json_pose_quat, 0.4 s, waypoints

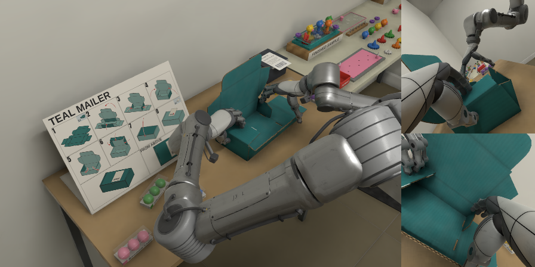R 581 -112 63, 8 1 -100, 98 20 8, 104, tips 7 -24 126, 25 126 126, 6 127 127, -11 126 123. L 576 95 75, 17 -56 -81, -14 80 -58, 47, tips 13 -19 134, 25 -82 135, 6 -82 135, -11 -83 131. Base. Camera -121 698 916, 61 -41 -68, -56 -83 0
{"right": {"position": [0.581, -0.112, 0.063], "rotation": [0.026, 0.633, 0.773, 0.028], "gripper": 0.104, "thumb": [0.007, -0.024, 0.126], "index": [0.025, 0.126, 0.126], "middle": [0.006, 0.127, 0.127], "ring": [-0.011, 0.126, 0.123]}, "left": {"position": [0.576, 0.095, 0.075], "rotation": [0.059, -0.092, 0.947, -0.302], "gripper": 0.047, "thumb": [0.013, -0.019, 0.134], "index": [0.025, -0.082, 0.135], "middle": [0.006, -0.082, 0.135], "ring": [-0.011, -0.083, 0.131]}, "base": [0.000, 0.000, 0.000]}

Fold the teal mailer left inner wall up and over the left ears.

{"right": {"position": [0.581, -0.099, 0.047], "rotation": [0.075, 0.696, 0.710, 0.076], "thumb": [0.007, -0.021, 0.127], "index": [0.025, 0.124, 0.128], "middle": [0.006, 0.120, 0.129], "ring": [-0.011, 0.124, 0.125]}, "left": {"rotation": [0.058, -0.093, 0.947, -0.301], "gripper": 0.046, "thumb": [0.013, -0.020, 0.134], "index": [0.025, -0.081, 0.135], "ring": [-0.011, -0.083, 0.132]}}
